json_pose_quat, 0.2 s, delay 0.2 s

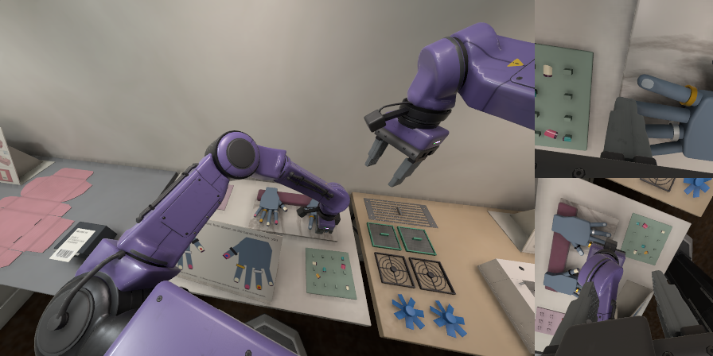R 495 -96 424, 0 0 -100, -71 -71 0, 60. L 499 -23 71, 0 0 -100, 97 25 0, 0. Base. Camera 121 32 706, 63 27 -73, 40 -92 0
{"right": {"position": [0.495, -0.096, 0.424], "rotation": [0.002, 0.924, -0.382, -0.001], "gripper": 0.060}, "left": {"position": [0.499, -0.023, 0.071], "rotation": [0.003, 0.613, 0.790, -0.001], "gripper": 0.000}, "base": [0.000, 0.000, 0.000]}

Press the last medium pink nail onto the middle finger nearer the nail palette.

{"right": {"position": [0.498, -0.096, 0.423], "rotation": [0.002, 0.924, -0.382, -0.002]}, "left": {"position": [0.500, -0.024, 0.077], "rotation": [0.001, 0.614, 0.790, -0.001]}}
